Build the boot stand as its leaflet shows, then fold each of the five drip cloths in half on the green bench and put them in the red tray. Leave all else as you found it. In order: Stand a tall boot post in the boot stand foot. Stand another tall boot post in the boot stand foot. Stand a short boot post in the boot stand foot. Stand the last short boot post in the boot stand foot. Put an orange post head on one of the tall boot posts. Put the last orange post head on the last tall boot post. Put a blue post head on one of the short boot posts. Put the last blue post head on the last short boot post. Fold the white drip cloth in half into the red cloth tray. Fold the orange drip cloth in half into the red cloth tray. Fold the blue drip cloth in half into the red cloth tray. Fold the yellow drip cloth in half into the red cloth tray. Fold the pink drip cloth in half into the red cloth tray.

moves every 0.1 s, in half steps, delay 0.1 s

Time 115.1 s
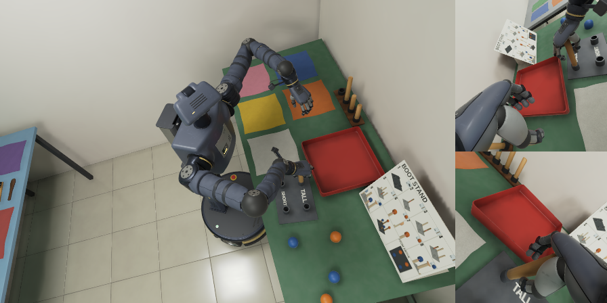C557 R522840410502600500594499534040t515519624i524574625m506574625r490540567l479539560e474746340 L529802480500600500441500581050t514486624i521421626m504421625r488420622l472418610e476770567

R497496497
R499492497e497488503
R499490497
hold
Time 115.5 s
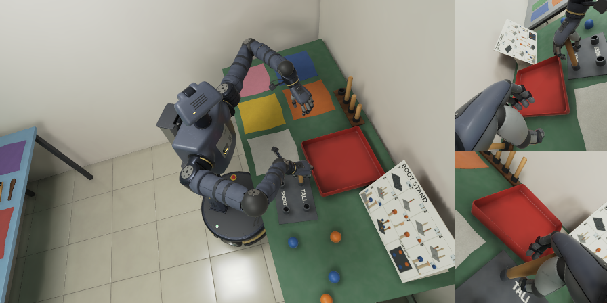C557 R522839409501600499594499534040t515519625i524574625m506574625r490540567l479539560e473744340 L529803479500600500441500581050t514486624i521421626m504421625r488420622l472418610e476770567

R500496500
hold
hold
Rt500505500i500497500m500496500
Rt500506500i500496500m500495500
